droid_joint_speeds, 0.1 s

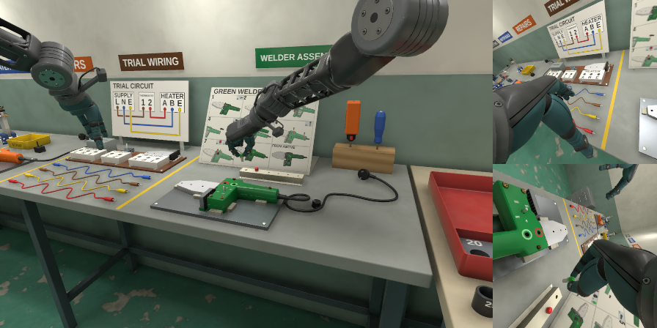R joints -35 7 -18 104 -146 31 81, 281 -73 103, 52 -7 -85, 15 99 0, 1, tips 15 35 124, 16 58 126, 6 44 66, -10 41 59. L joints -55 63 -15 130 -28 -44 100, 222 300 195, 5 -14 -99, -97 -25 -1, 96, tips 15 12 123, 21 -106 124, 4 -106 125, -13 -107 122. Torso joints 637. Base. Camera -571 6 399, 93 -10 -36, -13 -99 -4

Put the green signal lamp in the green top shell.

[-0.41, 0.33, -0.35, 0.19, -0.02, -0.44, -0.02, 1.00, 0.000, 0.011, 0.000, 0.000, -0.010, 0.000, 0.001, 0.011, -0.008, 0.000, 0.009, -0.010, 0.01, -0.01, -0.01, 0.00, 0.00, 0.00, 0.00, 0.00, 0.000, 0.000, 0.000, 0.000, 0.000, 0.000, 0.000, 0.000, 0.000, 0.000, 0.000, 0.000, 0.001, 0.000, 0.000, 0.00]
